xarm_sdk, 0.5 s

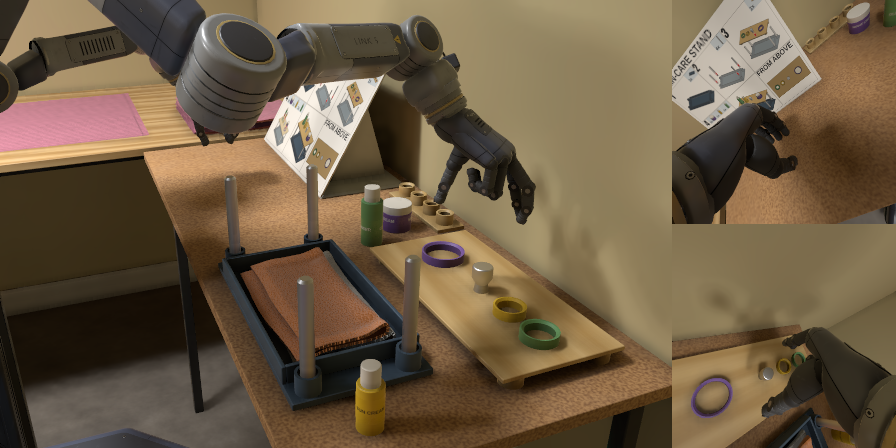R 610 -321 152, 0 3 -100, 68 -73 -3, 96, tips 15 -12 123, 24 101 126, 6 106 125, -10 41 66, -21 39 60. L 362 260 112, 0 0 -100, -100 1 0, 34, tips 15 -22 125, 21 -71 125, 4 -72 125, -13 -72 122, -28 -74 109. Base. Camera 101 -1065 521, 33 85 -41, 93 -37 -1
right.set_servo_cartesian([610.1, -320.7, 152.0, -178.5, -1.1, 42.8])
right.set_gripper_position(850)
right.move_thumb(14.8, -12.2, 122.8)
right.move_index(23.6, 101.5, 125.7)
right.move_middle(6.4, 106.2, 125.5)
right.move_ring(-9.8, 40.7, 65.7)
right.move_little(-21.0, 38.8, 59.7)
left.set_servo_cartesian([362.1, 260.4, 111.6, 179.9, -0.2, -90.6])
left.set_gripper_position(303)
left.move_thumb(15.0, -22.0, 124.6)
left.move_index(20.9, -70.9, 125.2)
left.move_middle(3.9, -71.5, 125.3)
left.move_ring(-12.6, -71.7, 122.1)
left.move_little(-27.7, -73.9, 108.9)
base.move(0.0, 0.0, 0.0)

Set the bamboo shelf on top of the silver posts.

right.set_servo_cartesian([608.8, -341.2, 151.0, -179.9, 0.0, 40.3])
right.move_thumb(14.8, -12.5, 123.4)
right.move_index(24.0, 105.5, 124.0)
right.move_middle(6.5, 105.9, 125.3)
right.move_little(-20.8, 38.8, 59.7)
left.set_servo_cartesian([362.0, 260.4, 111.6, 179.9, -0.2, -90.6])
left.set_gripper_position(302)
left.move_thumb(14.9, -22.1, 124.6)
left.move_index(21.0, -71.0, 125.8)
left.move_middle(3.8, -72.2, 126.1)
left.move_little(-27.6, -74.0, 108.9)
base.move(-0.1, -0.1, 0.0)
